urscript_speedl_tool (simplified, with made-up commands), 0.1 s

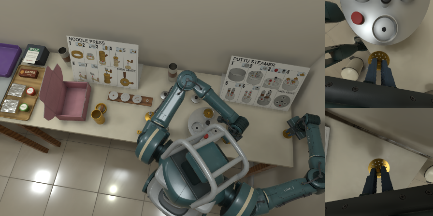R 693 1295 378, -1 100 1, 43 1 -91, 11. L 334 1222 329, 0 100 -2, 80 1 60, 11. Base. Camera 1395, 0 93 38, 100 0 0

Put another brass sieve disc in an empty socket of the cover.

right: speedl(in_tool([0.000, 0.000, 0.000, 0.00, 0.00, 0.00]), a=5)
right: rq_move(255)
left: speedl(in_tool([0.174, -0.087, -0.091, 0.03, 0.01, 0.15]), a=5)
left: rq_move(255)
set_base([0.000, 0.000, 0.00])
